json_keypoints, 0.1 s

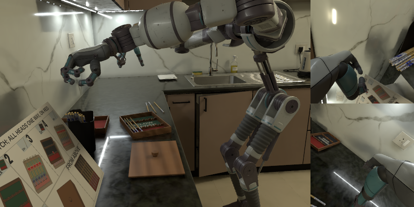R 676 -332 1067, 0 0 -100, 100 0 0, 119, tips 21 -14 152, 30 130 154, 6 130 154. L 931 481 1118, 32 66 -68, -95 20 -25, 2, tips 24 -42 133, 27 -75 135, 9 -54 92. Base. Camera 814 1361 1284, -16 -95 -28, -98 18 -4
{"right": {"points": [676.3, -331.3, 1186.6, 606.8, -331.6, 1066.6, 745.8, -331.5, 1066.6], "thumb": [21.3, -13.6, 151.9], "index": [30.0, 129.6, 153.6], "middle": [5.7, 130.3, 154.5]}, "left": {"points": [893.0, 401.7, 1199.0, 920.5, 483.6, 1114.9, 941.5, 479.2, 1120.4], "thumb": [24.4, -41.9, 132.7], "index": [26.8, -74.6, 135.2], "middle": [8.8, -54.3, 92.4]}, "base": [0.0, 0.0, 0.000]}

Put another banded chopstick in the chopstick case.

{"right": {"points": [676.4, -331.4, 1186.5, 606.8, -331.6, 1066.5, 745.8, -331.5, 1066.5], "index": [30.0, 129.5, 153.6], "middle": [5.7, 130.2, 154.5]}, "left": {"points": [910.8, 376.1, 1179.2, 926.3, 459.3, 1093.3, 947.6, 456.4, 1097.2], "thumb": [24.4, -41.8, 132.8], "index": [26.9, -75.1, 135.2], "middle": [8.8, -54.3, 92.5]}, "base": [-0.1, 0.1, 0.000]}
